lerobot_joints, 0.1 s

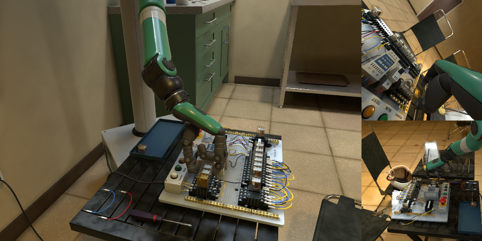R joints 19 16 47 50 -34 -107, 672 -106 111, 33 -25 -91, 70 71 6, 24, tips 21 27 154, 22 89 155, 9 54 93. Camera 1149 -392 530, -80 38 -45, 44 90 -3
{"j1.pos": 18.7, "j2.pos": 16.4, "j3.pos": 46.8, "j4.pos": 50.4, "j5.pos": -34.3, "j6.pos": -107.1, "grip.pos": 20, "thumb_x.pos": 20.9, "thumb_y.pos": 27.1, "thumb_z.pos": 153.7, "index_x.pos": 22.1, "index_y.pos": 89.1, "index_z.pos": 154.5, "middle_x.pos": 8.5, "middle_y.pos": 54.3, "middle_z.pos": 93.1}

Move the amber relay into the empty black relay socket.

{"j1.pos": 18.7, "j2.pos": 18.3, "j3.pos": 41.4, "j4.pos": 54.6, "j5.pos": -32.2, "j6.pos": -112.1, "grip.pos": 20, "thumb_x.pos": 21.0, "thumb_y.pos": 26.9, "thumb_z.pos": 153.7, "index_x.pos": 21.6, "index_y.pos": 89.6, "index_z.pos": 154.8, "middle_x.pos": 8.4, "middle_y.pos": 54.3, "middle_z.pos": 93.3}
